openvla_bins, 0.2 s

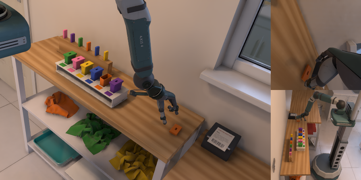R 146 109 1053, 25 93 28, 66 -37 65, 47, tips 15 4 124, 15 90 125, 7 44 74. Camera 737, 15 -80 -58

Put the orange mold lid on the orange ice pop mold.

141 147 131 121 127 126 128 128 128 128 128 128 128 128 128 128
